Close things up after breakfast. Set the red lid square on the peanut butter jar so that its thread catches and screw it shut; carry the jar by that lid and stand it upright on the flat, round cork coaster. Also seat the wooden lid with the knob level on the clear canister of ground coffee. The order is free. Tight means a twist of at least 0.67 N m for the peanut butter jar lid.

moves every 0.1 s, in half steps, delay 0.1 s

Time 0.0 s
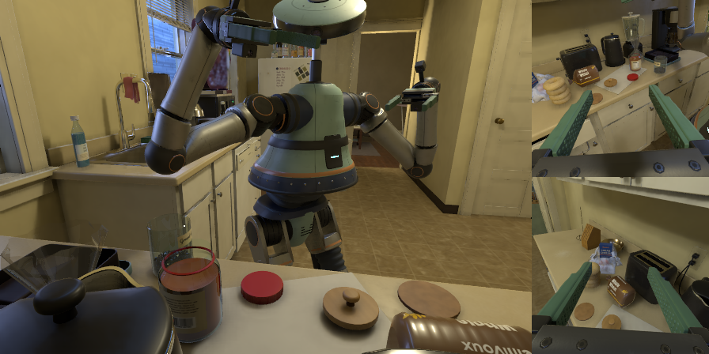C517 R511481367562521425423501437080e445534410 L594512450439521424423503563080e641569512

hold
R502512496504500505500
R506532494512500511500
R510558490519500515500
R515582485525498521500
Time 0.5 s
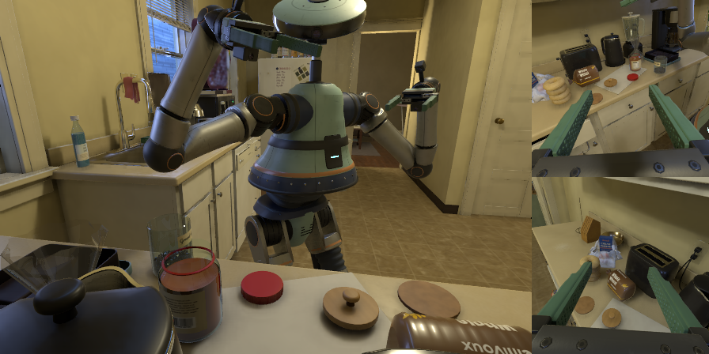C517 R512486366561529426423501437080e445533410 L594512450439521424423503563080e641569512

R519594483527498522500
R519600483525500521500
R519602483522500519500
R519602483516498516500
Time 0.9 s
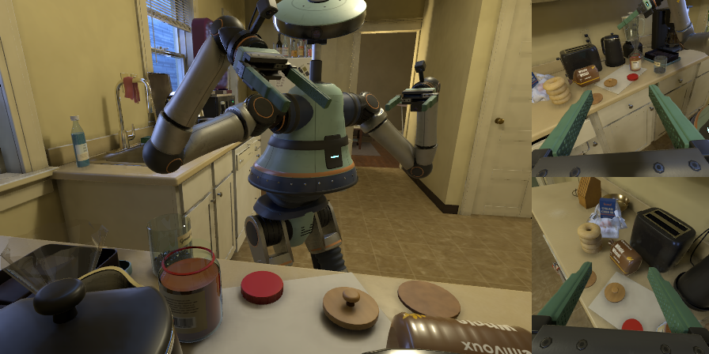C517 R516507362555552434423501436080e444534411 L594512450439521424423503563080e641569512

R520602481514498512500
R520600481511500509500
R519598483508500507500
R519600483504498505500
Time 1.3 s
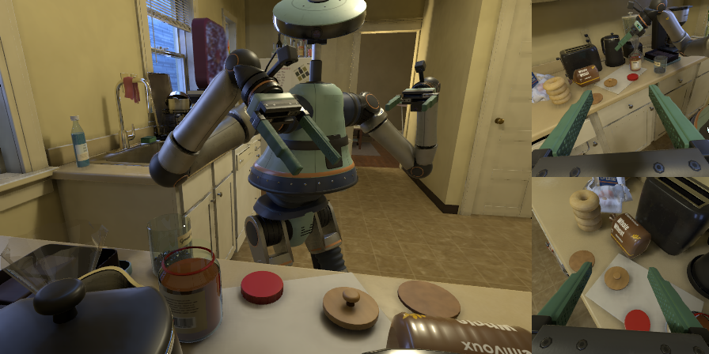C517 R521529358551562440424501436080e446543413 L594512450439521424423503563080e641569512

R520600481503498504500
R521598479
R521596479500500500500
R521590479498500499500
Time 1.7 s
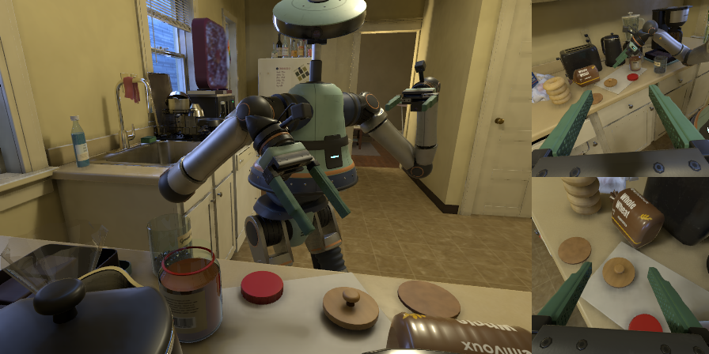C517 R525551353550565442424500435080e448554419 L594512450439521424423503563080e641569512

R518572480
R516554484498500499500
R509532491
R504514497
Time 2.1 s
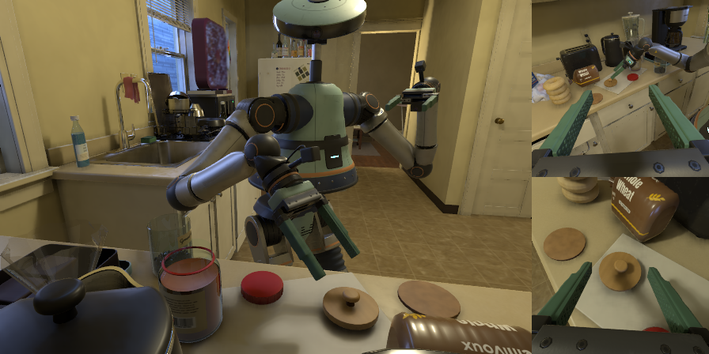C517 R529566349550564442424500435080e450562424 L594512450439521424423503563080e641569512

hold
hold
R507510488500500500464
R515522476
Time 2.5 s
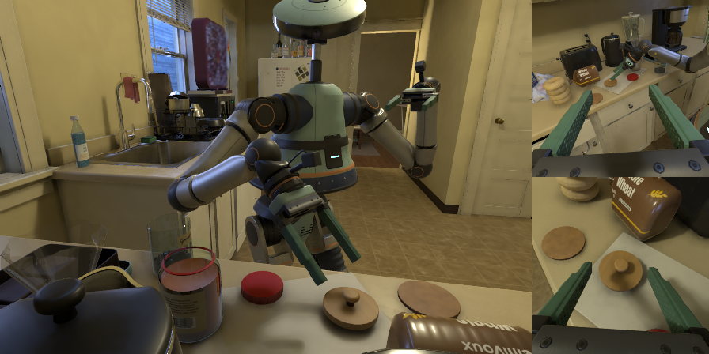C517 R530567349550564441424500435080e450563424 L594512450439521424423503563080e641569512

R518528476
R516530479
R510528485e517516502
R508524490
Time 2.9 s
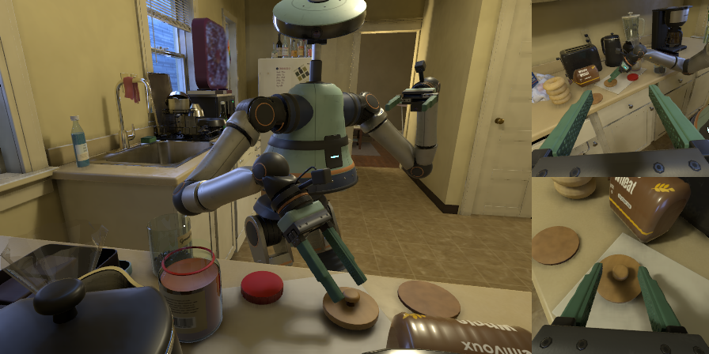C517 R533573344550564442424500435046e454565422 L593512450439521424423503563080e641569512

R505514496
hold
R500500500
hold
R500500500500500500460
R500500500500500500460
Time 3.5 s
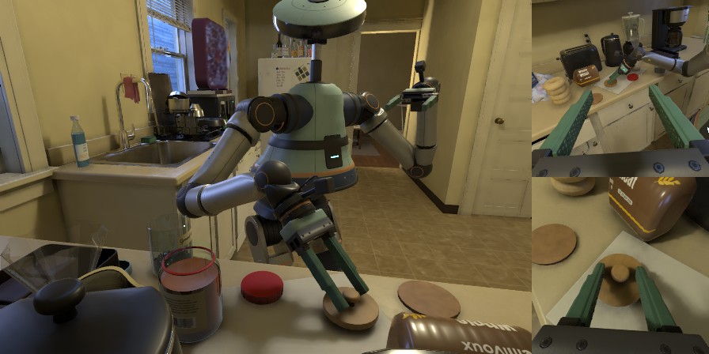C517 R534576343550564442424500435044e456566423 L594512450439521424423503563080e640569512

R500500500500500500461
hold
hold
hold
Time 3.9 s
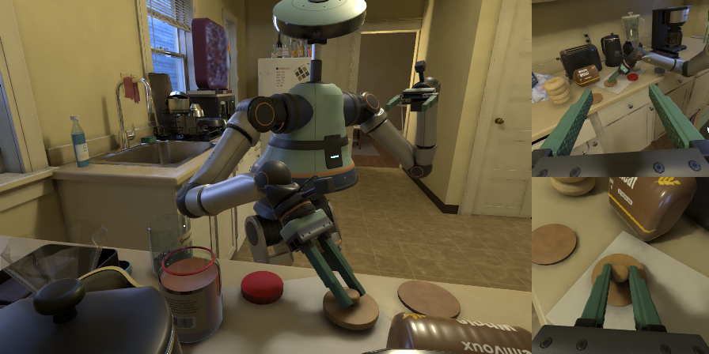C517 R534576343550564442424500435024e456566423 L594512450439521424423503563080e640569512

R500496500
R497478501
R489458503500502500500
R470450513500504500500
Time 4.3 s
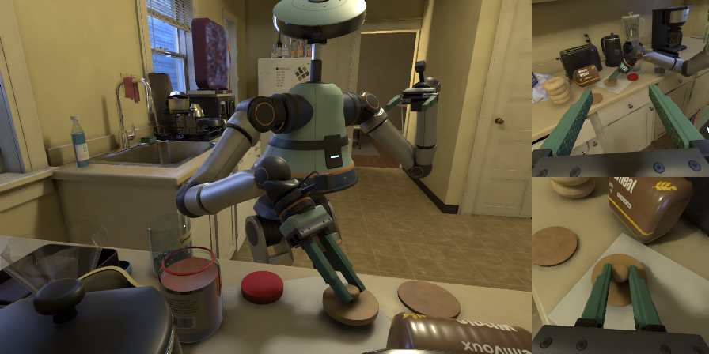C517 R533572343550564441424500435024e456566422 L594512450439521424423503563080e640569512

R449450522500506500500
R428458531500508500500
R416468536500510500500e457498549
R411472538500510500500e468510558
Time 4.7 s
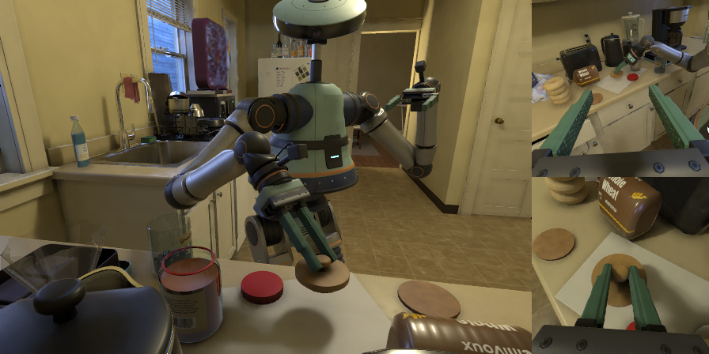C517 R521563348547563439421500439024e448562425 L594512450439521424423503563080e640569512

R408472538502510501500e477514558
R408474538502510501500e483516555
R408474538500510500500
R408474538500510500500
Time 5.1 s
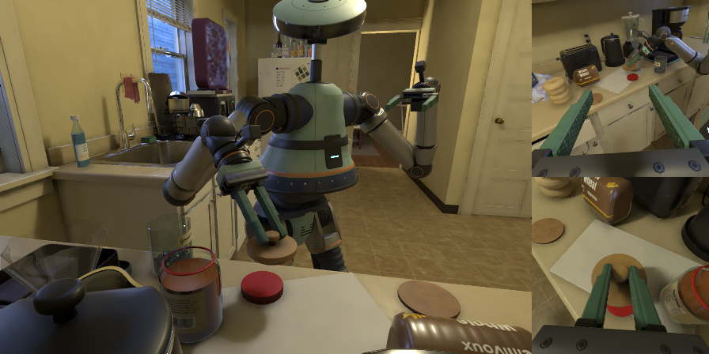C517 R501557357543563435417500445024e443565438 L594512450439521424423503563080e640569512

R408474538502510501500
R407472540502510501500
R405472539502510501500
R406474537501510503500
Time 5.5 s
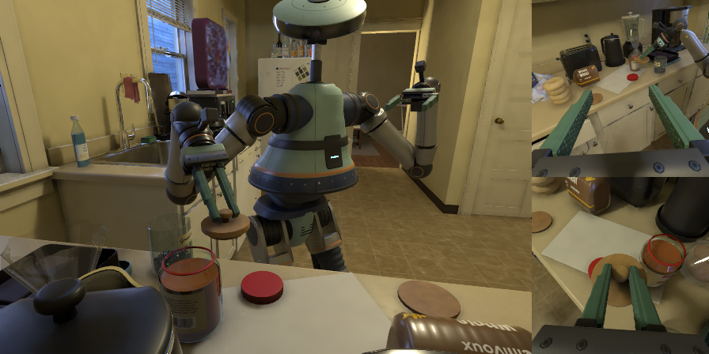C517 R481550366538563433413500451024e441568448 L594512450439521424423503563080e641569511

R409474537500510500500
R411478538500510500500e483488539
R417484534500510500500e474478552
R438498525502510501500e479484550
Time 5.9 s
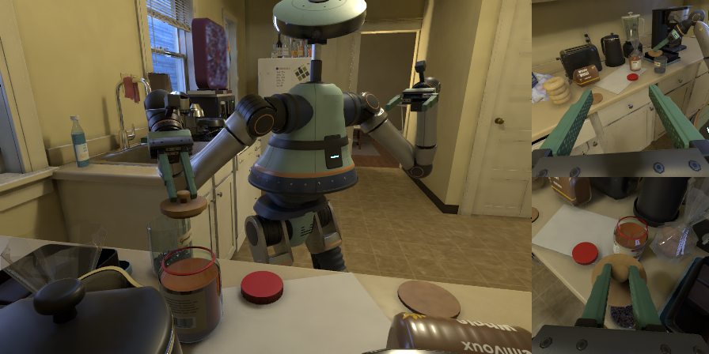C517 R461545374533563430410500457024e440567454 L594512450439521424423503563080e640569512

R462512515500508500500e496498537
R483512506
hold
hold
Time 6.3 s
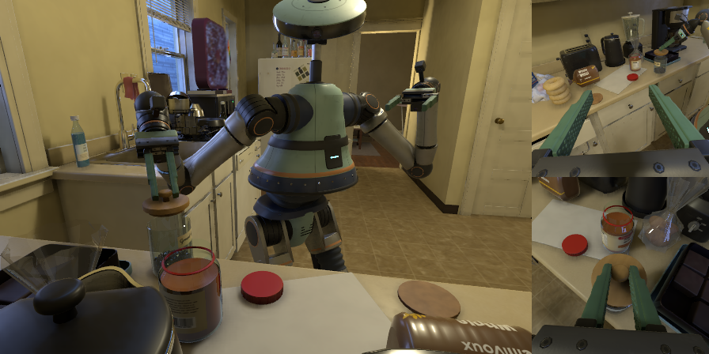C517 R454547377530563429408500461024e438566462 L593512450439521424423503563080e641569511

R500500500
R500502500
R499518502
R500532504
R500532504
R501526503
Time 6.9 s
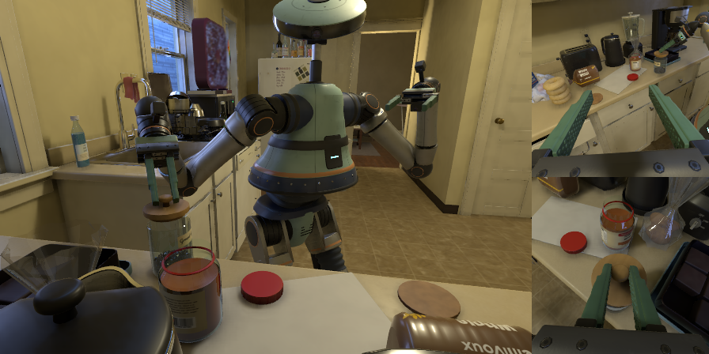C517 R454550377530563429408500461024e439568465 L594512450439521424423503563080e641569511

R500522500
R500520500
R500514500
hold
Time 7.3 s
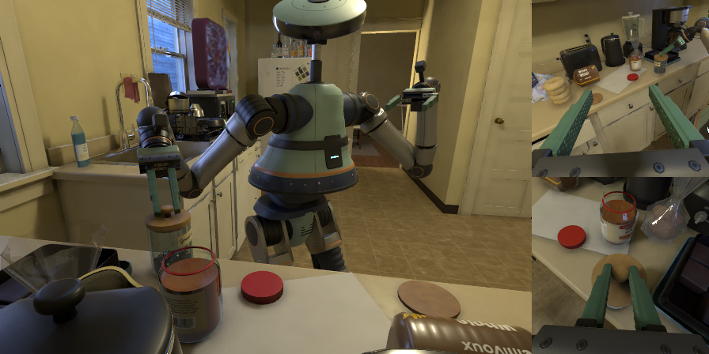C517 R454555378530563428408500461024e442571468 L594512450439521424423503563080e641569511

hold
R500504500502500501540
R500500500502500501540
R500498500502500501540
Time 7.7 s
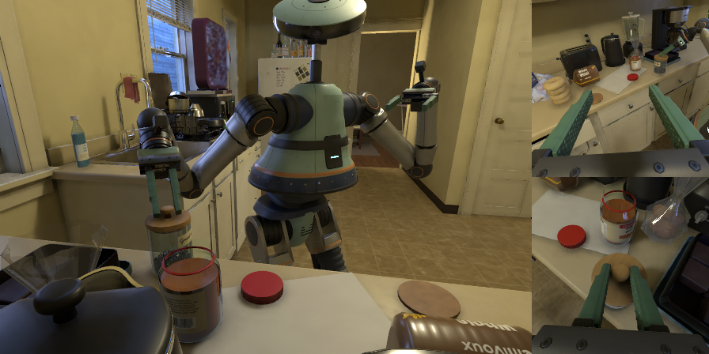C517 R454556378530563429408500461032e442571468 L594512450439521424423503563080e641569512

R500498500500500500540
R500498500500500500534
R500496500
R503480499501498503500
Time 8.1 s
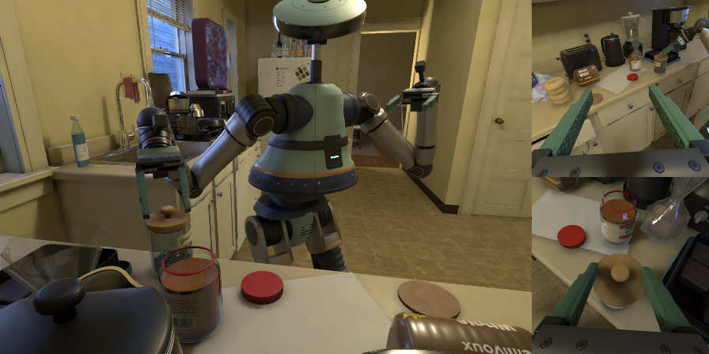C517 R454555378530563429408500461068e442571468 L593512450439521424423503563080e641569511

R509464496502494508500
R522462489506486519500
R536470484508476532500
R556488476512458548500
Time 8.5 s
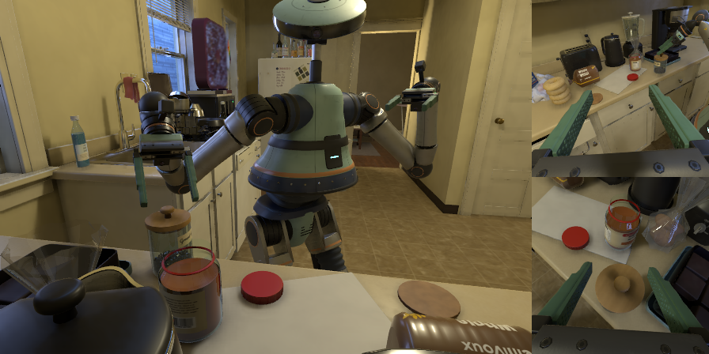C517 R457548376528568433411492454080e436565462 L593512450439521424423503563080e641569511

R571506471517442560500
R580520467522434560500
R587526463524428556500
R588528464525424550500
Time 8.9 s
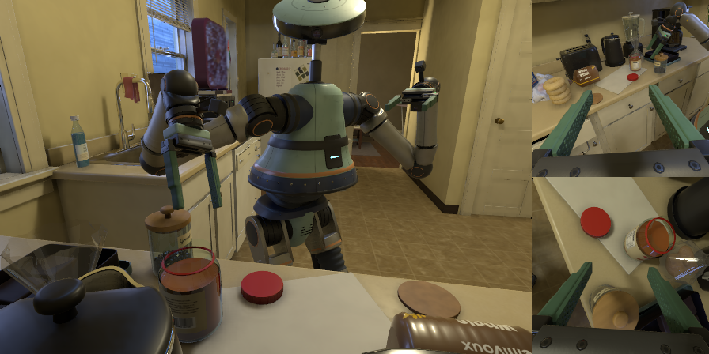C517 R473550369519587455449469419080e428545444 L593512450439521424423503563080e641569511

R586528465526422544500
R579532468530420537500
R571540471531422531500
R553554479528436520500
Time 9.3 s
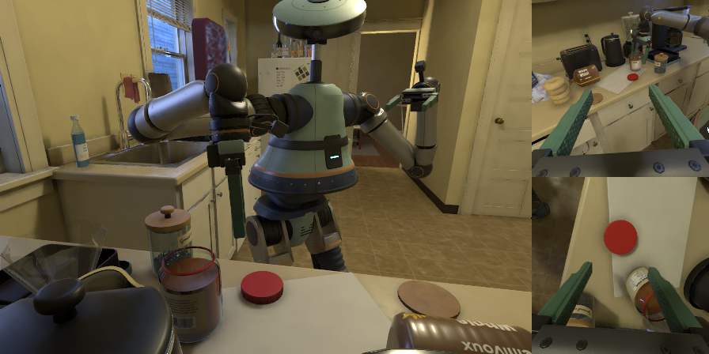C517 R491556362507598483513482402080e434519420 L594512450439521424423503563080e641569511

R536562485521450512500e554446452
R518558492515466506500e536464472
R507544495508480502500e522480485
R503526499504490500500
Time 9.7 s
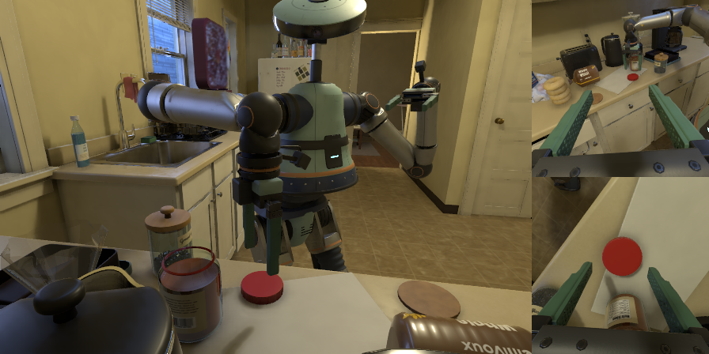C517 R498569359500600500546500411080e446505409 L594512450439521424423503563080e640569512

hold
R500500500
hold
R500504500
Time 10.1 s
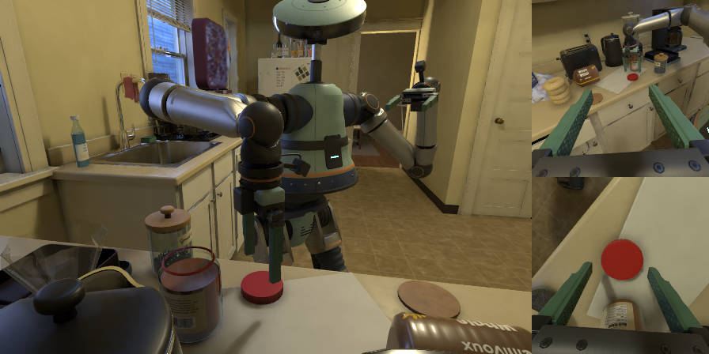C517 R498571359500600501548501412080e447504408 L594512450439521424423503563080e641569511

R503516499
R504530497
R504536497e507494495
R503534499e507494495
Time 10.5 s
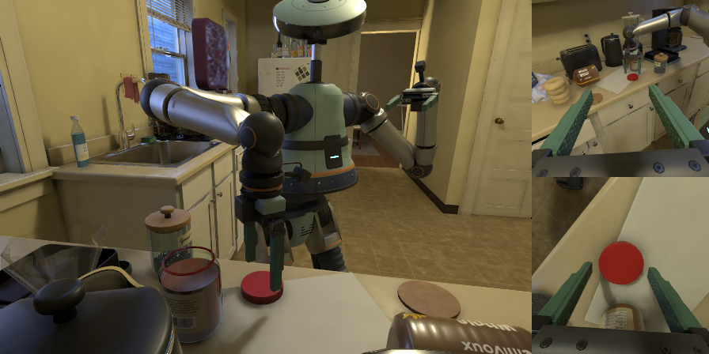C517 R499575359500600501548501412080e448505407 L594512450439521424423503563080e641569511

R502530501
R500528500
R500516500
R500504500
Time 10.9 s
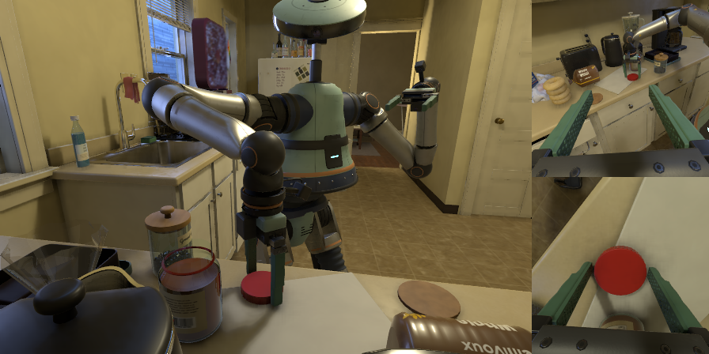C517 R499581358500600501548501412080e449504406 L594512450439521424423503563080e640569512

hold
hold
R500500500500500500460
R500500500500500500460
R500500500500500500460
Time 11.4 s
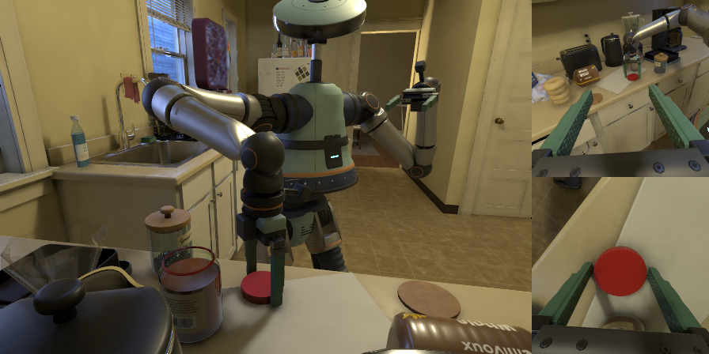C517 R499582359500600500548500412074e449504406 L594512450439521424423503563080e640569512

R500500500500500500490
R500496500500500500490
R500476500500500500490
R501450498500498500500
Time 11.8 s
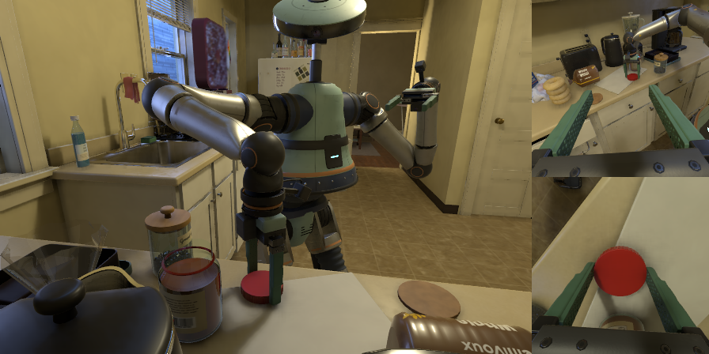C517 R499581359500600501548501412071e449504406 L594512450439521424423503563080e640569512

R501422498500496500500
R499404497500496500500
R494396494500496500500
R488398489499490502500
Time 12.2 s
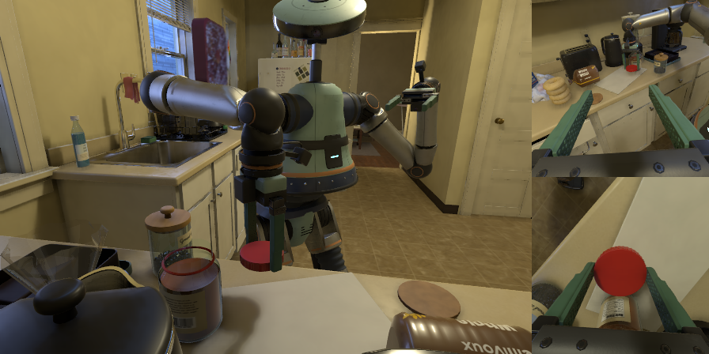C517 R499563358501600500550500414071e448501408 L594512450439521424423503563080e640569512

R476420482502470501500
R464448474502446501500
R451468464500434500500e501504498
R444476460500430500500
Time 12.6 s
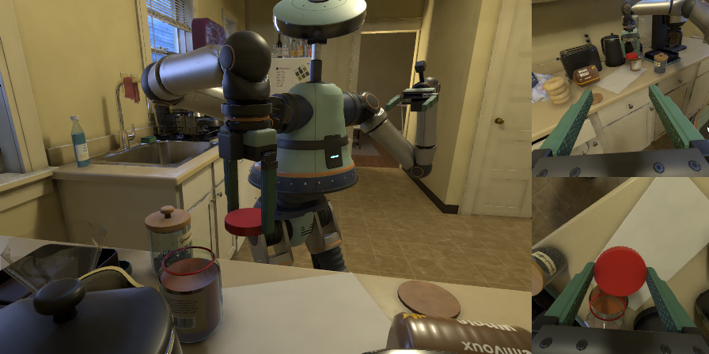C517 R493547354500600500573500432071e449497409 L594512450439521424423503563080e640569512

R441482458500428500500
R444482457499428502500
R448488462499428502500
R456494469499432502500
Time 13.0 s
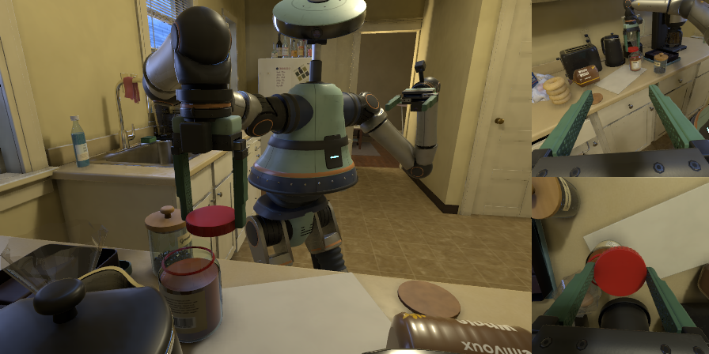C517 R480543345500600501598500478071e450497408 L593512450439521424423503563080e641569512

R467508477499448502500
R479516484500466500500
R489512491498484499500
hold
